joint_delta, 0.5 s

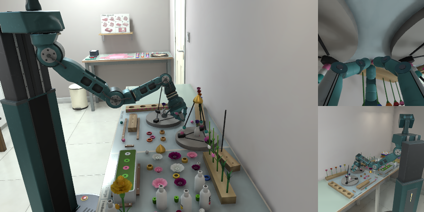R joints -38 42 70 -22 -91 -83, 556 373 70, 14 48 -86, -59 74 32, 5, tips 0 -11 152, 12 7 153, -7 4 152. Torso joints 626. Base. Camera 951 -783 620, -39 85 -36, 91 41 -3

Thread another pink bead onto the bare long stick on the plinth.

R459480497435703292499t500500500i499500500m500499499 B500500500
